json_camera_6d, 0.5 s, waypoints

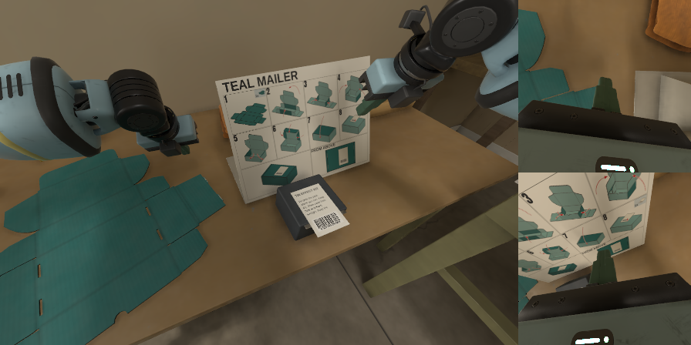R 230 -140 422, -10 21 97, 98 -14 13, 0. L -195 -60 501, -3 24 97, 98 -19 8, 0. Base. Head 0 48. Camera 437, 0 -67 -74
{"right": {"position": [0.230, -0.140, 0.422], "rotation": [-0.169, -0.966, 0.196, 0.980, -0.144, 0.134], "gripper": 0.000}, "left": {"position": [-0.195, -0.060, 0.501], "rotation": [-0.203, -0.953, 0.225, 0.979, -0.190, 0.076], "gripper": 0.000}, "base": [0.000, 0.000, 0.000], "head": [0.000, 0.836]}

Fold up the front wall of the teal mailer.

{"right": {"position": [0.228, -0.140, 0.419], "rotation": [-0.170, -0.966, 0.194, 0.980, -0.146, 0.132], "gripper": 0.000}, "left": {"position": [-0.197, -0.060, 0.499], "rotation": [-0.204, -0.953, 0.223, 0.979, -0.192, 0.073], "gripper": 0.000}, "base": [-0.089, 0.057, 0.240], "head": [0.001, 0.836]}
